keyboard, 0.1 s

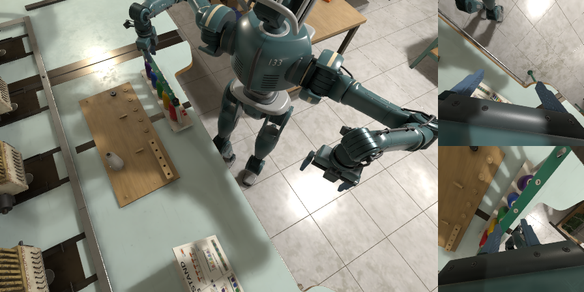R -286 820 876, 0 100 0, 21 0 98, 41. L 325 683 251, 0 100 0, 85 0 -53, 110. Base. Camera 1068, 2 89 46, 100 -3 0

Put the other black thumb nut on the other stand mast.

B -3 -6 0.0
